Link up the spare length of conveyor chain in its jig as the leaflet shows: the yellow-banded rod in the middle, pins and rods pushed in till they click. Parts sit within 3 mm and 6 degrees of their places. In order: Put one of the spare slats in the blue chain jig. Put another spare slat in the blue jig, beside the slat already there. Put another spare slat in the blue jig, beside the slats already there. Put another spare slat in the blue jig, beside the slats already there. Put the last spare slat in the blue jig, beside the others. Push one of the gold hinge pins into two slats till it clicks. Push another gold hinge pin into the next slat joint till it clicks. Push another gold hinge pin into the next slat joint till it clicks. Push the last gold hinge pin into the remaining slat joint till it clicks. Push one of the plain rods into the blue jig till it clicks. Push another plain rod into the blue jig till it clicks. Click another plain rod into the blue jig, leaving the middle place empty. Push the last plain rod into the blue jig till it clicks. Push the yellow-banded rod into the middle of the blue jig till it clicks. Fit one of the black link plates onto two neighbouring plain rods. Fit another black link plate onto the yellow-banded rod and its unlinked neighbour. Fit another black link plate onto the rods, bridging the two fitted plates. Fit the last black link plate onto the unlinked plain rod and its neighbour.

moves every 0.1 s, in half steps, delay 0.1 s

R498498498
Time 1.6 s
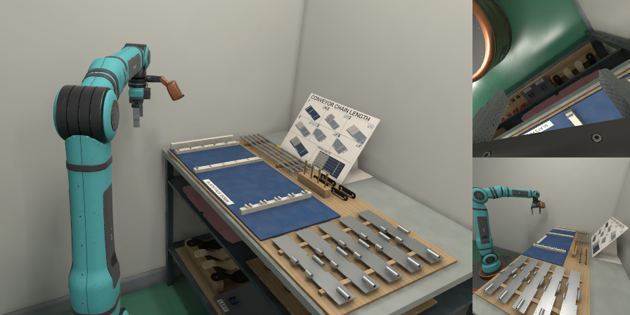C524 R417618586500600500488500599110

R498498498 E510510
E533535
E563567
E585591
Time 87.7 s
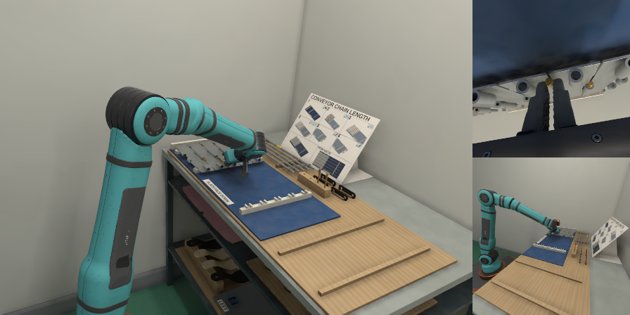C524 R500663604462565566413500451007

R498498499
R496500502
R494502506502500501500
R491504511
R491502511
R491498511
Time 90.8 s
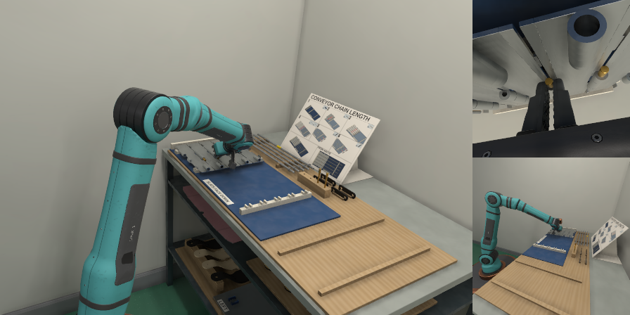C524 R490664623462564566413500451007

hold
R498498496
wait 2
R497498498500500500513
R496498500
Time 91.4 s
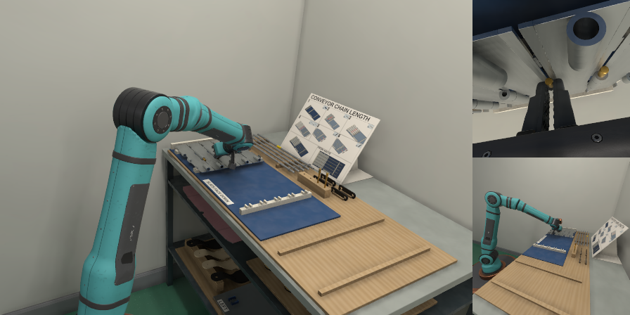C524 R490664623462564567413500451007

hold
hold
hold
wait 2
R504474489
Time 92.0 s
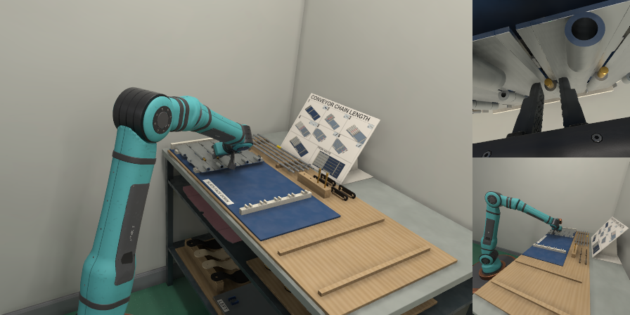C524 R489664623462564567413500451020

R514450480498500499500
R533420470490500494500
R556410465477498487500
R596424453460498477500
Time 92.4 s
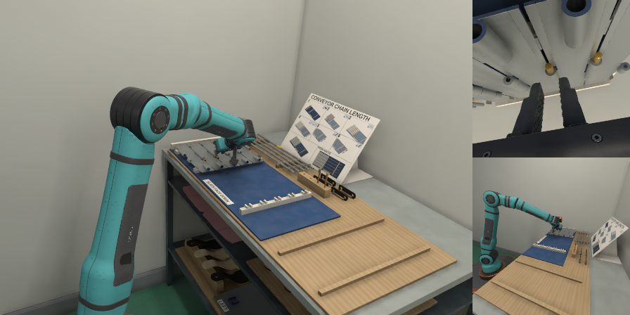C524 R493655620463568564413500451020

R633450440444500468506
R659470428434500462500
R670478423429502459500
R673480420426500457500
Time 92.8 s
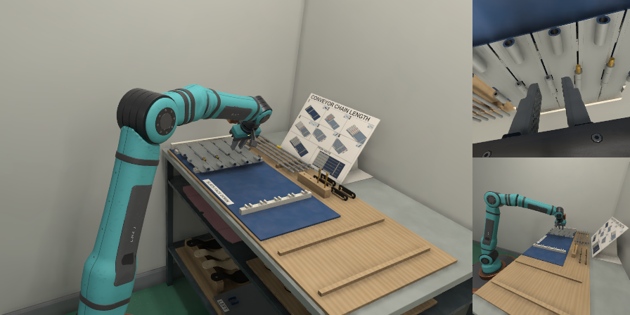C524 R516648610477589538413499450026

R674478419427502455500
R677476418425500454500
R677472418427502455500
R676470419424500456500
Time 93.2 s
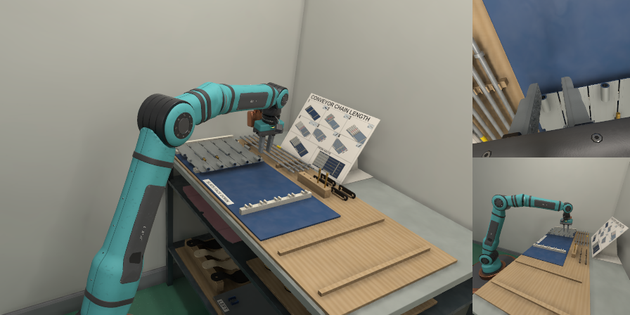C524 R544645597500600500413500450026

R673468420426500457500
R673468419424500456500
R665472422427500458500
R636504436439500465500
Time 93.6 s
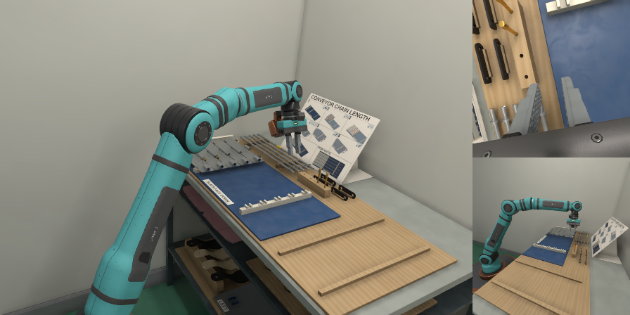C524 R571640585522590462413500450026

R600536454455500474500
R557542473472500484500
hold
hold
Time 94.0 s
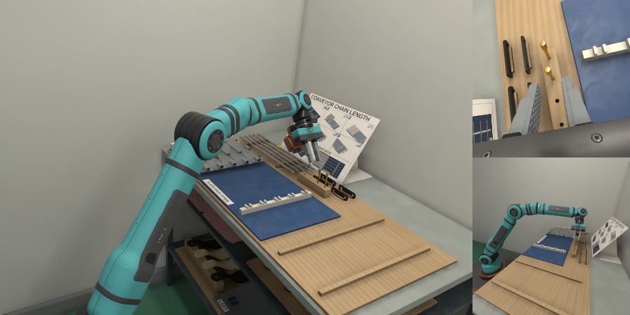C524 R584645579531577445413500451026

R499500497
hold
hold
hold
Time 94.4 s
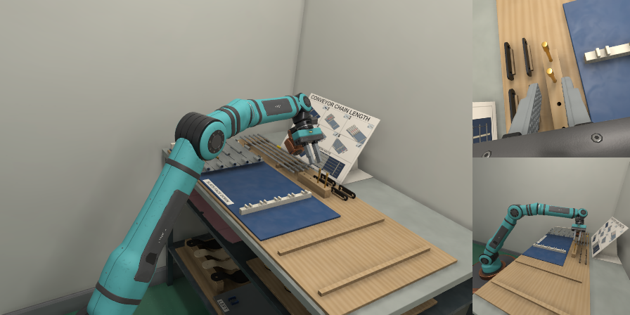C524 R585646579532577444413500451026

R502512488
R508524477
R511532472
R513528473
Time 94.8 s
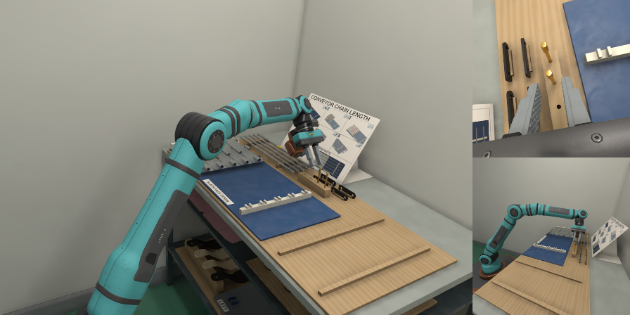C524 R586649577532577444413500451026

R508518482
hold
hold
R497498498500500500474
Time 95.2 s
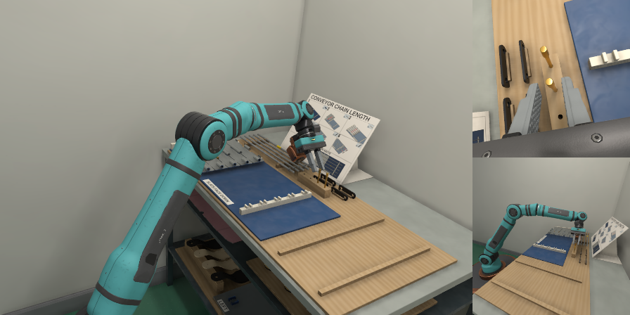C524 R587652575532577444413500451026

hold
hold
hold
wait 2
R499470497
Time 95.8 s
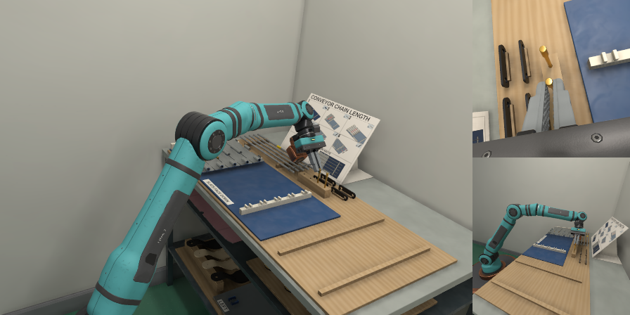C524 R587652575532577444413500451007

R499444497
R498420499
R492412502503500502500
R467424513516500509500
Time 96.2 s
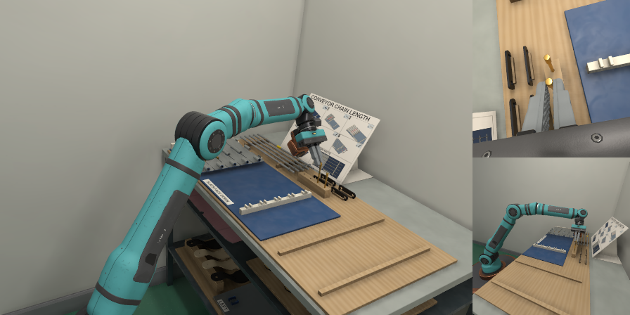C524 R587642575532577445413500450007

R437442529533500519500
R401476545553500528500
R375508558566500538500
R359532564575500543500
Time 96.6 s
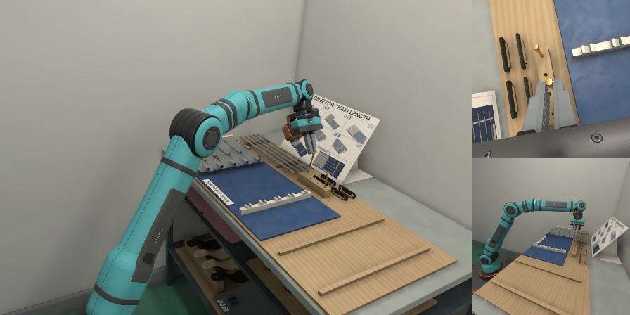C524 R574637581521591463413500450007

R353540570578500545500
R352540572580500546500
R351536573580500546500
R351534573580502546500
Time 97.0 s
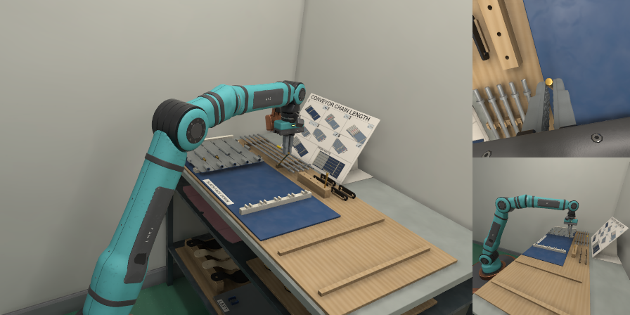C524 R552644593498600504414500450007

R351532573579502546500
R352530571579502546500
R354530568581500544500
R371538559574500540500
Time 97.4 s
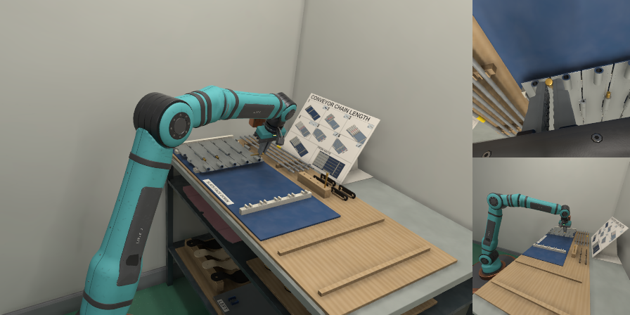C524 R528649605474586544413500450007

R391550548561502534500
R428568532541502524500
R458574517524502514500
R481558505
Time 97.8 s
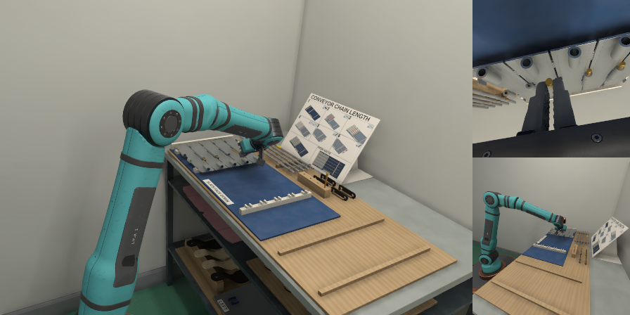C524 R514659611463566565413500450007

hold
R497510498
hold
hold
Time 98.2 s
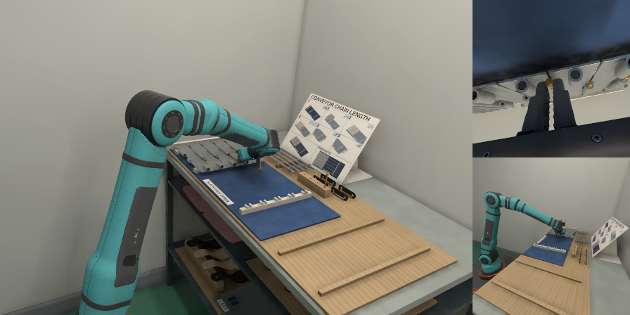C524 R513663612462564567413501451007

hold
R496502502502500501500
R493504508
R491506511
R491502511
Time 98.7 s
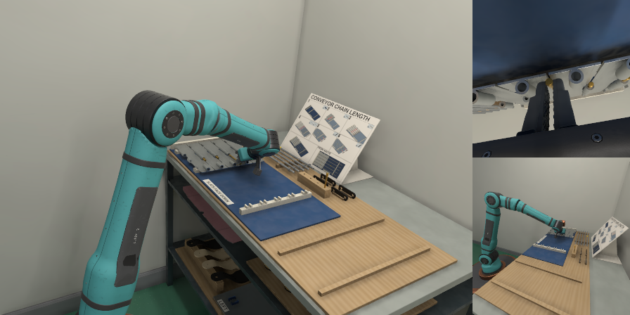C524 R513664612462564567413500451007

R492498509
R492498509
hold
hold
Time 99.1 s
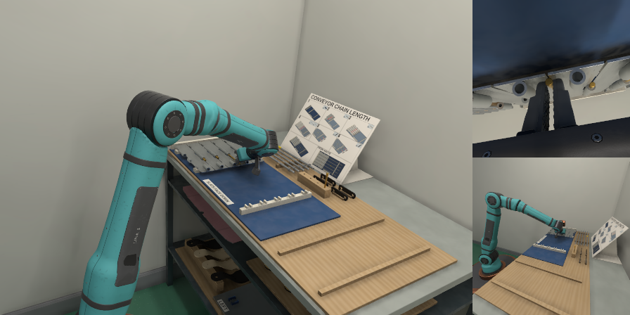C524 R512664614462564567413500451007

hold
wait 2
R489498515
R481498529
R473498542
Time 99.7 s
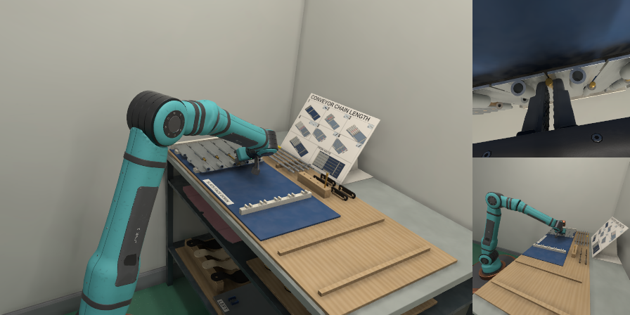C524 R512664615462564567413500451007

R471498546
R471498546
R473498542
R475498539502500501500
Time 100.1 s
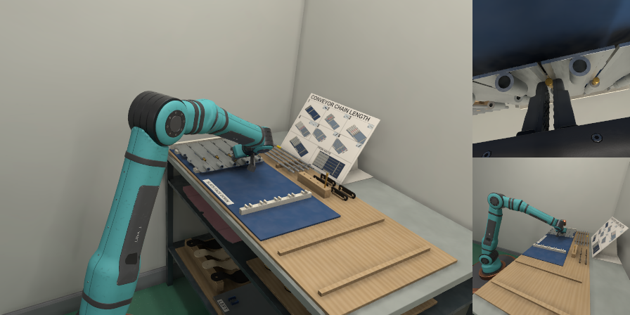C524 R507664622462564567413500451007

R476498537
R477498535
R478498534
R479498532
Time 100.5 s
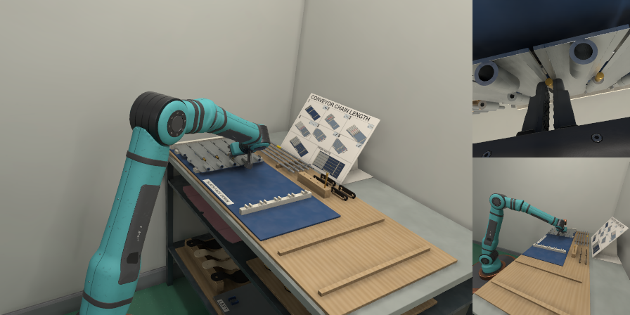C524 R505664627462564567413500450007

R481498529
R485498522
hold
hold
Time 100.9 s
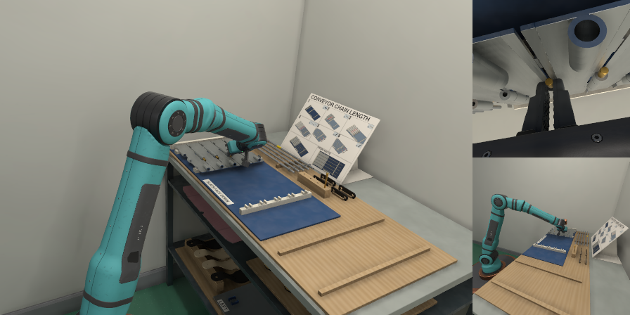C524 R503664631462564567413500450007

R497498501
R500498496
R501498494
hold
hold
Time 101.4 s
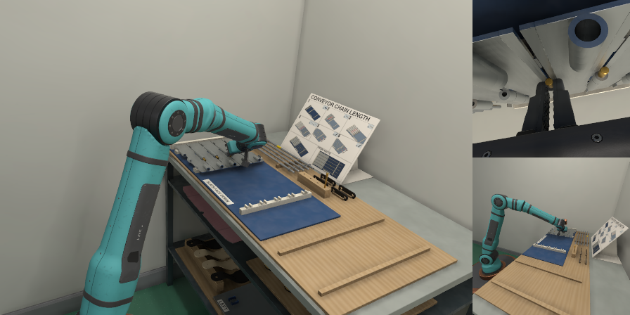C524 R503664631462563567413500451007

R497498498500500500513
hold
R496498500
hold
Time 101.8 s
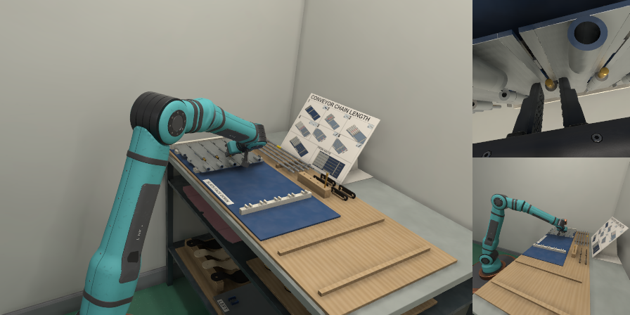C524 R502664631462563567413500451020

hold
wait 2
R504474489
R512450479498500499500
R530420467490500494500
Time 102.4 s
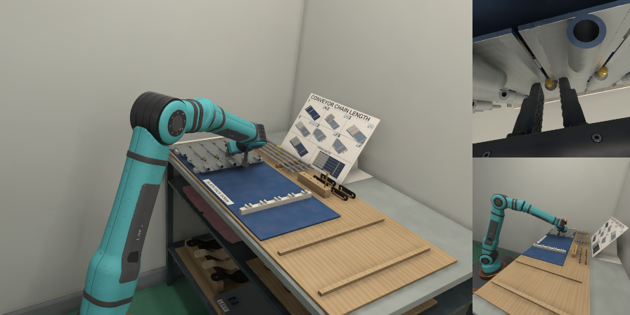C524 R503662630462564567413500451020

R553408456477500487500
R589426438460500477500
R621450417444500468506
R645472401432500461500
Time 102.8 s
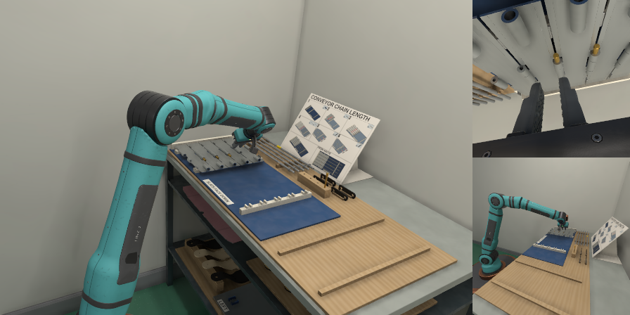C524 R514650621468577555413500450024

R656478394427500458500
R658478391426500457500
R659476389426502457500
R660474388426502457500
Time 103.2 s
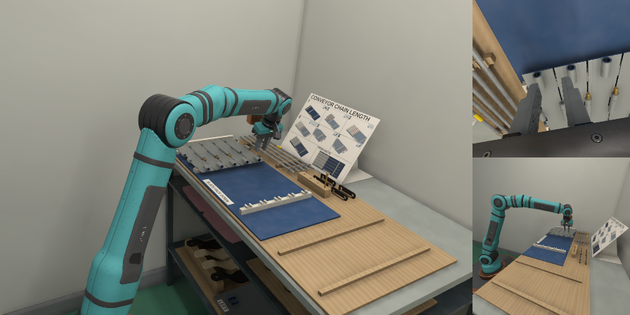C524 R539647605488597520413500450026

R660472387424502456500
R660470389424500456500
R660468389424500456500
R659466391425500457500
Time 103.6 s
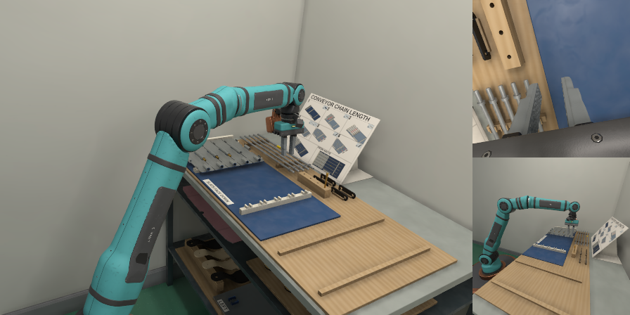C524 R565643587511597480413500450026

R651472393427500458500
R624502412439500465500
R589536436453500473500
R551542462
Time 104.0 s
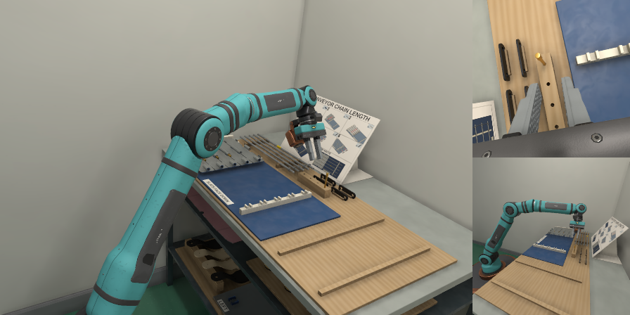C524 R586642573528581449413500451026

R524528482486498492500
R507510492
hold
hold
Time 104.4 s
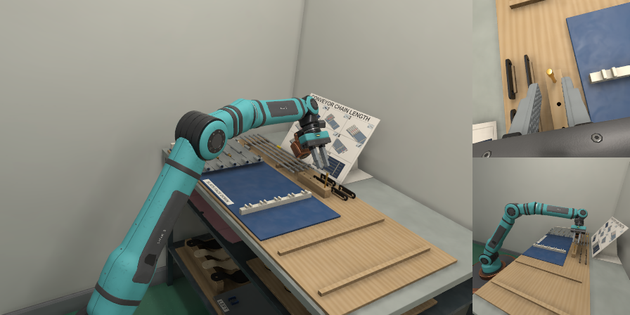C524 R590646570531577445413500451026

R498498499
R501504494
R506516485
R511528476
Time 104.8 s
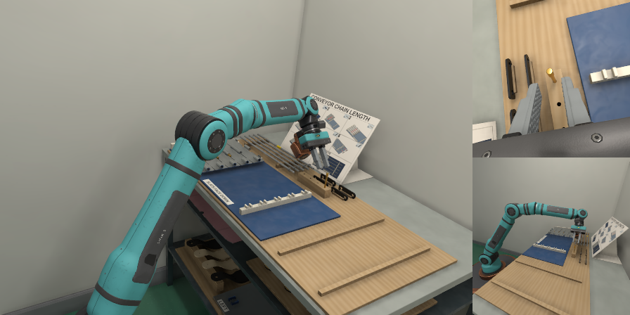C524 R590647570532577445413500450026

R511532472
R508524477
R504512486
hold
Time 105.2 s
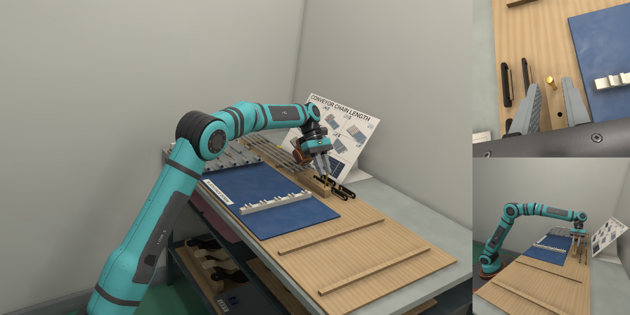C524 R592652567532577444413500450026

hold
R499496497500500500474
hold
hold
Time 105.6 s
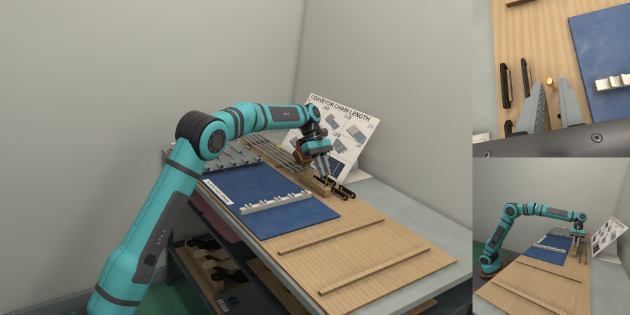C524 R592652566532577444413500450007

hold
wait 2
R498472499
R498446499
R497420498
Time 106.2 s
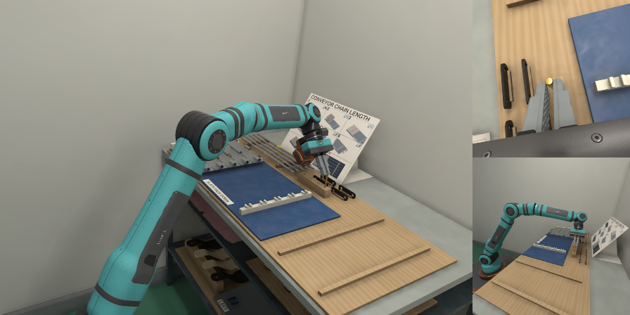C524 R592649566531577444413499450007

R493412500503500499500
R471422518517500507500
R444442541532500516500
R411478566552500530500
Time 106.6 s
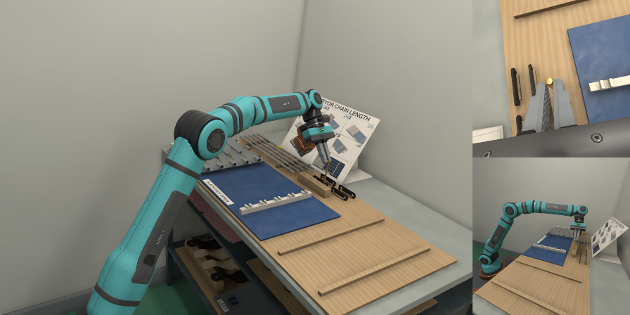C524 R589637569529581450413500450007

R388510586566500538500
R375534597575500543500
R369540602578500545500
R367540606580500546500
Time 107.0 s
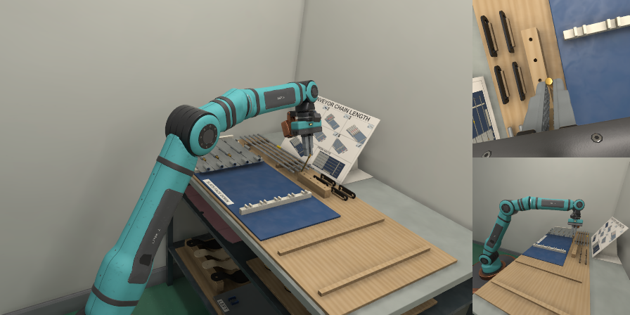C524 R571640583510598483413500450007

R367536606580500546500
R367534606581500547500
R367532605581500547500
R368530604581500547500
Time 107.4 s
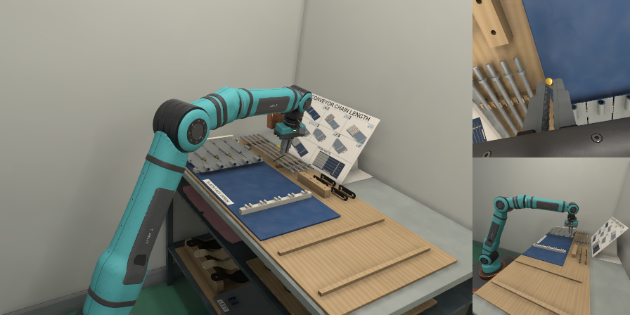C524 R550646600485596525414500450007

R370530600579500544500
R384538587572502540500
R403552573561502534500
R435568547541502524500
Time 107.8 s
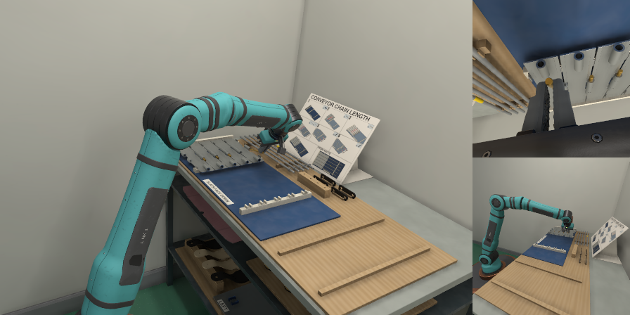C524 R531652615466573559414501450007

R463576527524500514500
R482560511512500507500
hold
hold
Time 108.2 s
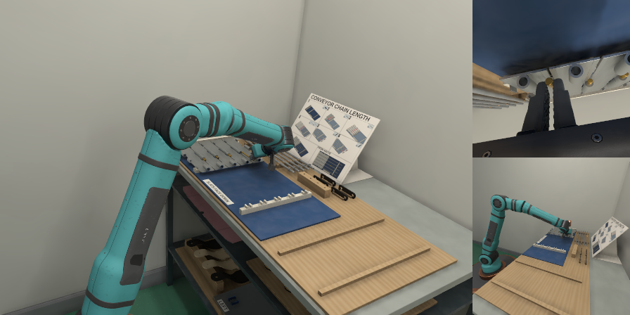C524 R527663619462564567413500450007

hold
hold
R496500502
R493502508500502500500
R491502511
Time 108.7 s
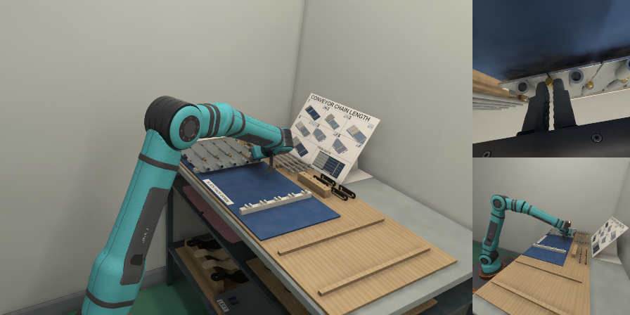C524 R526663619462564567413501450007

R491500511
R491498511
R492498509
hold
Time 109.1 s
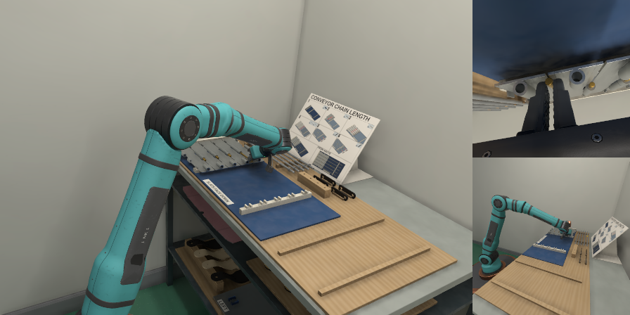C524 R525664621462564567413500451007

hold
R497498501
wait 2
R489498515
R481498529
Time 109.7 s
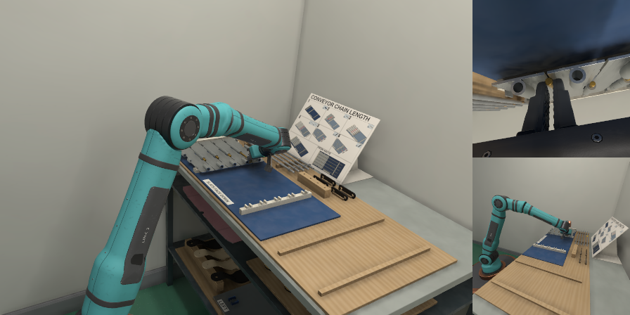C524 R525664622462564567413500451007

R474498542
R472498546
R473498544
R474498542
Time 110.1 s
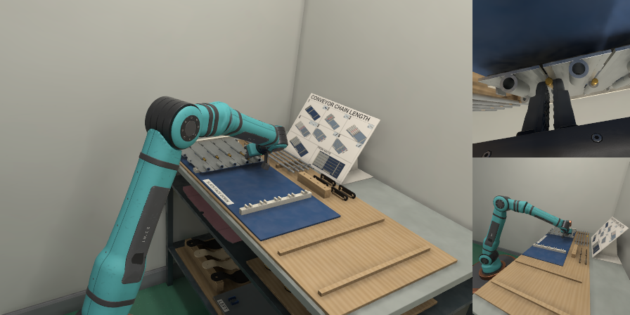C524 R521664628462564567413500451007

R475498539
R476498537
R478498534
R479498532
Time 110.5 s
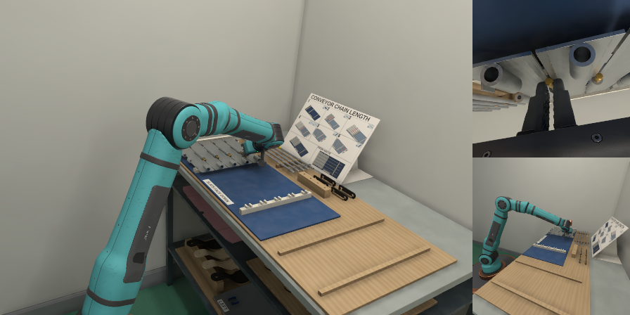C524 R518664634462564567413500451007

R480498530
R480498530
hold
R488498514
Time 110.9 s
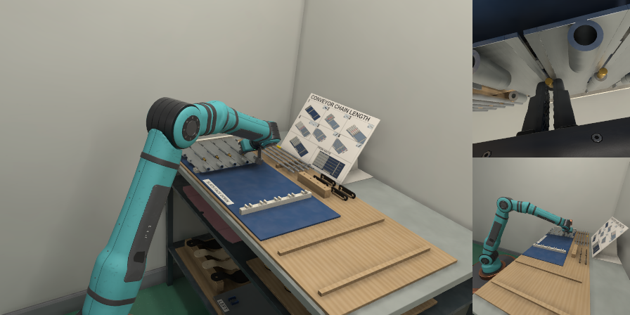C524 R516664638462564567413500451007

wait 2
R497498501
R500498496
R501498494
hold
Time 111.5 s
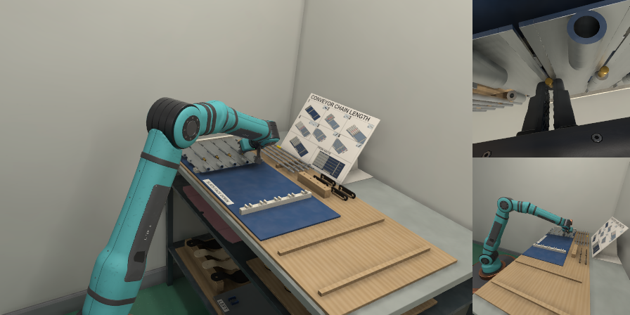C524 R516664638463564567413500451007

hold
R497498498500498500513
R496498500
hold
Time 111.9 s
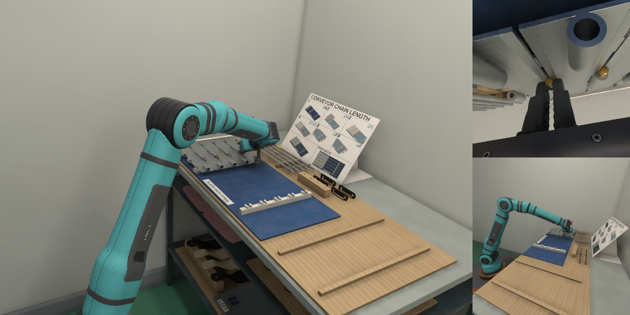C524 R516664638462564567413501451013

R498496499500500500500
hold
hold
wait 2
R503476490
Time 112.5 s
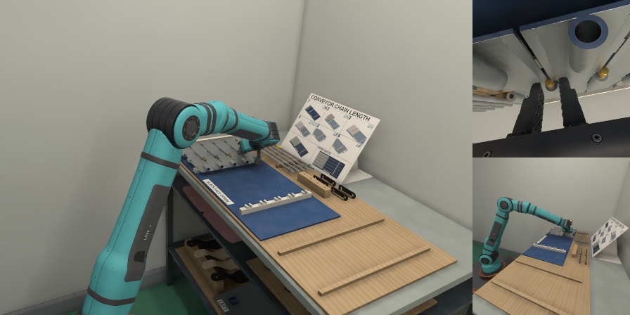C524 R516664638462564567413500450020

R512456484
R537440496
R566440517
R600462543
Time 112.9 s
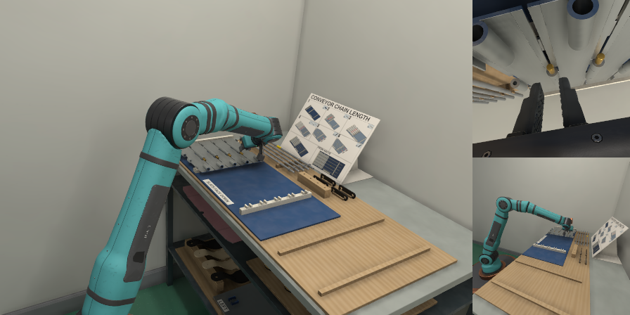C524 R520657637462564567413501451020

R619484559500500500497
R615514557
R598532547500500500500
R560532528
